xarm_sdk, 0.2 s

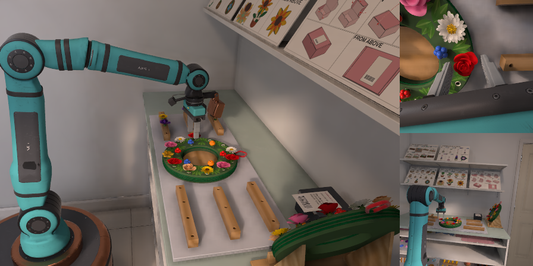R 626 185 911, 0 0 -100, -40 92 0, 51. Base. Camera 629 -953 1499, 2 89 -46, 100 0 4
arm.set_servo_cartesian([625.9, 185.0, 911.4, -179.8, -0.1, -156.5])
arm.set_gripper_position(391)
base.move(0.0, 0.0, 0.0)

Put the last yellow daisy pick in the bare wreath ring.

arm.set_servo_cartesian([606.4, 210.0, 931.2, -179.8, -0.1, -166.8])
arm.set_gripper_position(445)
